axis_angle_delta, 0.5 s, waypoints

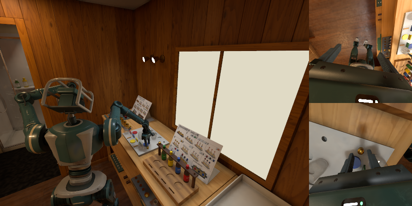R 315 -480 71, -5 -7 -100, -80 60 0, 40. L 400 116 434, 0 0 -100, 0 -100 0, 110. Base. Camera -795 -366 893, 93 -15 -34, -16 -99 0

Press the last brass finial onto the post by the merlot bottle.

right position: 0.0 0.1 -3.6; rotation: -0.71 -0.71 0.07 0.1
left position: 0.0 0.0 0.0
base: 0.0 0.0 0.0
